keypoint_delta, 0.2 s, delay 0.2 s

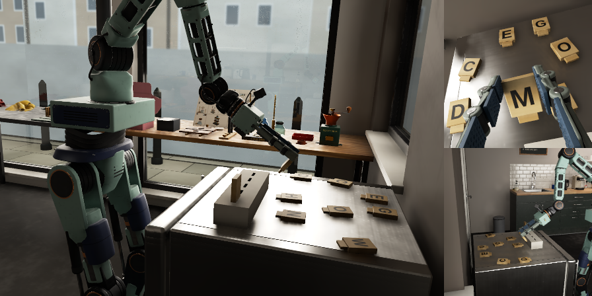R 203 234 1024, 80 56 -23, -26 -2 -97, 45. Base. Camera 1205, 1 22 98, 100 -4 0

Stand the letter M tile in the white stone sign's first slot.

R435533508534404480537406498 B500500500
